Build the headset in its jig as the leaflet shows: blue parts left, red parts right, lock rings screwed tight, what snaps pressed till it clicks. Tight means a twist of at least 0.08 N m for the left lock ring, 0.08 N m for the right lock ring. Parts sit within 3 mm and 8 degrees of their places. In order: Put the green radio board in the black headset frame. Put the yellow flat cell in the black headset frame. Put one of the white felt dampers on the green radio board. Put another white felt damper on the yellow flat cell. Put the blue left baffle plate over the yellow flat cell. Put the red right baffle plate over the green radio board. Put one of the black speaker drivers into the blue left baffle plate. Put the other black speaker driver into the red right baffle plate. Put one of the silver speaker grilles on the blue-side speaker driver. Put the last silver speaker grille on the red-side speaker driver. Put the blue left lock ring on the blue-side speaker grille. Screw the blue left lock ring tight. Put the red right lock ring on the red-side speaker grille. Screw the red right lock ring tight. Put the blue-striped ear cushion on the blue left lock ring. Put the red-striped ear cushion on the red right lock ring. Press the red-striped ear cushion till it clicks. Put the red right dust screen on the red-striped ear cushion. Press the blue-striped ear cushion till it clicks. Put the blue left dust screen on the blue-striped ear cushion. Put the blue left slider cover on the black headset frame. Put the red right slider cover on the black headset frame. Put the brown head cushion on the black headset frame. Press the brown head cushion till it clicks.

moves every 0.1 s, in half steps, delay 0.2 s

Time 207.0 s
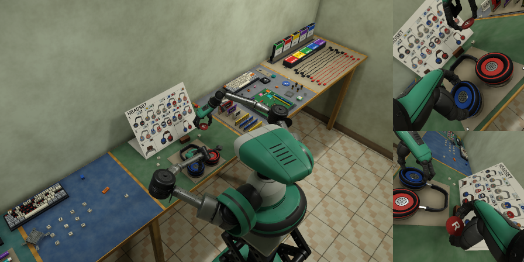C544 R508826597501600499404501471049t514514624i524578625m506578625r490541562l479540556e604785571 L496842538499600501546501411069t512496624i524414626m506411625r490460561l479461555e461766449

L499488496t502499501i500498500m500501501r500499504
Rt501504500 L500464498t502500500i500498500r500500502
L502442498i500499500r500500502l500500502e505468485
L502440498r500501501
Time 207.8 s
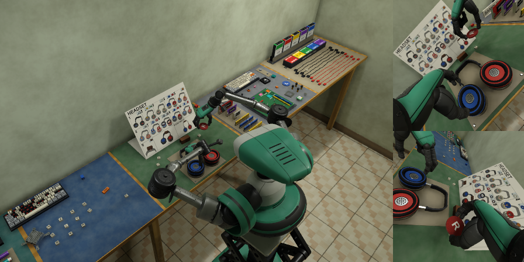C544 R508826597501600499404501471048t514515624i524578625m506578625r490541562l479540556e604785571 L496829537500600501546501411068t515495624i524411626m506411626r490460566l478461560e461760445

hold
hold
B501497498
B504491495
B507484491
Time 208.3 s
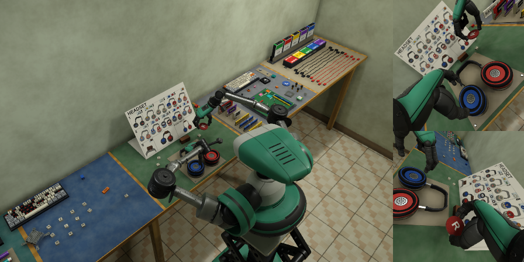C544 R508826597501600499404501472048t514515624i524578625m506578625r490541562l479540556e605785572 L496828538500600501545501411068t515495624i524411626m506411626r490460566l479461559e461760445

B510478487
B512471484
Rt502503500i499498500 B514465480
B516460477
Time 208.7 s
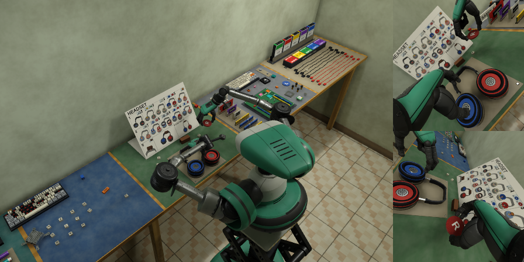C544 R517826608501600499403501475048t514515624i524578625m506578625r490541562l479540556e613785579 L503828549500600501542501409068t515495624i524411626m506411626r490460566l479461559e465760458

B519455474
B521449471
B523444468
B524441466
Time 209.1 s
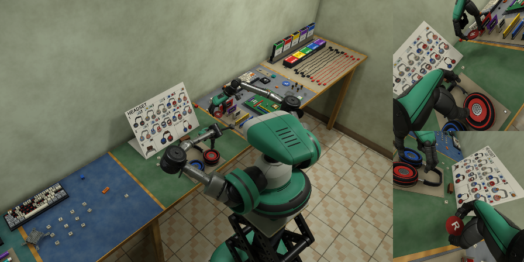C544 R537826630501600499402501482049t516514625i524578626m506578625r490541562l479540556e631785594 L519828571500600501536501407068t515495624i524411626m506411626r490460566l479461559e475760484

Rt499503500m500498501 B525437465
B526434463
B527432461
B527431460
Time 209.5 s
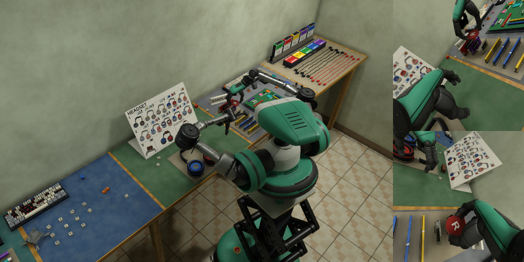C544 R568826658501600499400501492048t515514625i524578626m506578626r490541562l479540556e658785612 L544829602500600501526500403068t515495624i524411626m506411626r490460566l479461559e491760518

B527429460
B528428460
B528429459
B528430460
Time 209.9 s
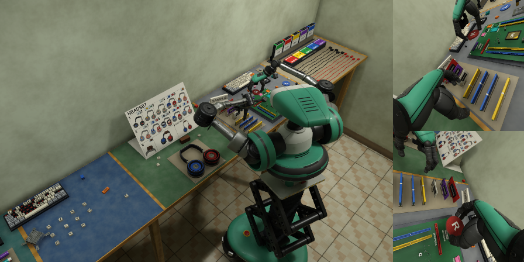C544 R607826685501600499400501504048t515514625i524577626m506578626r490541562l479540556e690785629 L577829632500600500515500401068t515495624i524411626m506411626r490460566l479461559e514760556

B527432461
B526434463
B525437464
R499498496502500500500 B524440466
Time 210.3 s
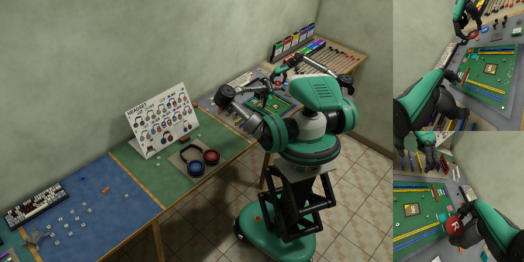C544 R647827708500600499401501515048t515514625i523577626m506578626r490541562l479540556e724785642 L611829658500600500503500400068t515495624i524411626m506411626r490460566l479461559e541760589

R500498498 B523444468
B521449470
B519454473
B516459476
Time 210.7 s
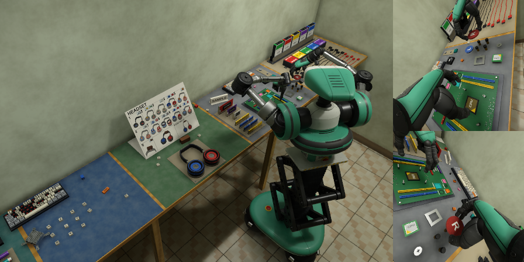C544 R683827723500600499403500524048t515514625i523577626m506578626r490541562l479540556e753785650 L642829677500600500494500400068t515495624i524411626m506411626r490460566l479461559e565760615

B514464480
B512471483
B510477487
B507484491
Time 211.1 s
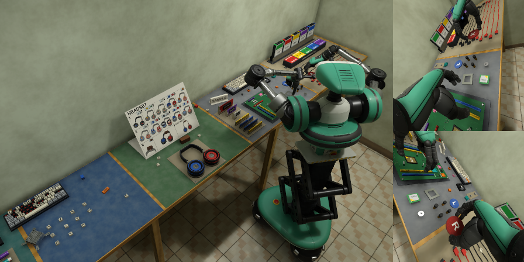C544 R707826730500600499405500530048t515514625i523577626m506578626r490541562l479540556e772785654 L664829687500600500488500401068t515495624i524411626m506411626r490460566l479461559e583760630

B505490495
hold
hold
Rt499504499m500499499
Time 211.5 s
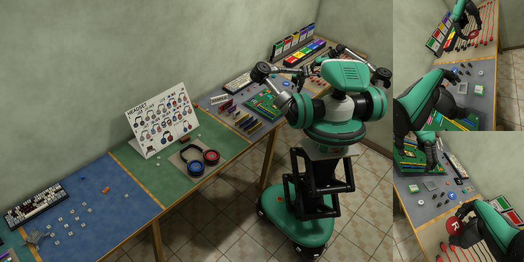C544 R714827732500600499405500532048t515514625i523577626m506578626r490541562l479540556e778785655 L670829690500600500486500401068t515495624i524411626m506411626r490460566l479461559e588760634

hold
hold
L499504516
L497510535500498500500
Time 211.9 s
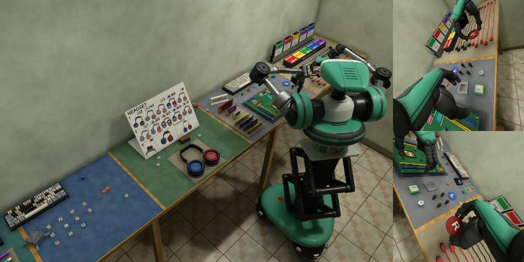C544 R713826732501600500405501532048t514515624i524578626m506578625r490541562l479540556e778785655 L669828690500600500486501401068t515495624i524411626m506411626r490460566l479461559e588760634

L492518563500496500500
L490524587500496500500e527516525
L488524606500496500500
L487520614500494500500
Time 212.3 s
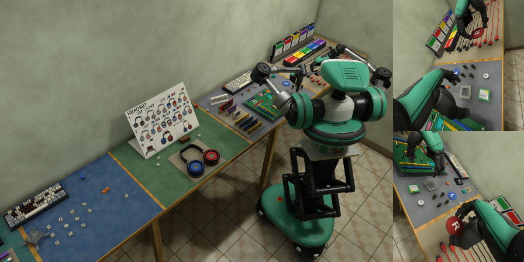C544 R713826732501600500405501532048t514515624i524578626m506578625r490541562l479540556e778785655 L668832702500600500488500401068t515495624i524411626m506411626r490460566l479461559e591763638

L487520614502494500500
L486526610502494500500e551534535
L488538600502494500500e555536532
Rt501503501 L490546587
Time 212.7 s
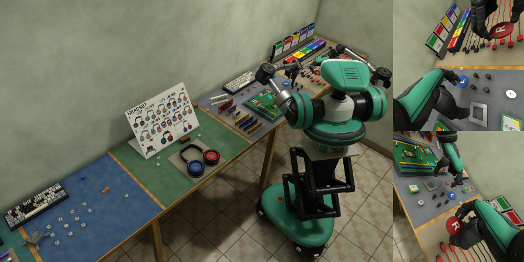C544 R713826732501600500405501532048t514515624i523578626m506578625r490541562l479540556e778785655 L665837725500600499492499400068t515495624i524411626m506411626r490460566l479461559e600769645

L492544565502496500500
L496534542
L497516519
Rt500504499i500498500m500497500 L499504506
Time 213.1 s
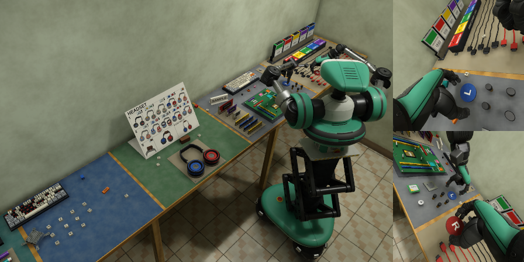C544 R713826732501600500405501532048t515515625i523577626m506578625r490541562l479540556e778785655 L664846739500600499495499400068t515495624i524411626m506411626r490460566l479461559e610778649

hold
hold
L504510501
L509520502502500500500
